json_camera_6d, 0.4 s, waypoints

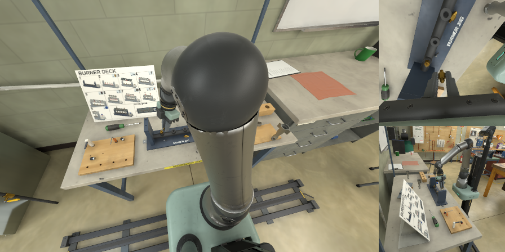R -115 7 619, -21 73 65, 64 60 -47, 15. Base. Camera 636, 0 -60 -80
{"arm": {"position": [-0.115, 0.007, 0.619], "rotation": [0.736, -0.317, 0.599, 0.643, 0.604, -0.471], "gripper": 0.015}, "base": [0.000, 0.000, 0.000]}

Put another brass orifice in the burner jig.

{"arm": {"position": [-0.084, -0.009, 0.664], "rotation": [0.589, -0.042, 0.807, 0.663, 0.595, -0.453], "gripper": 0.000}, "base": [0.000, 0.000, 0.000]}
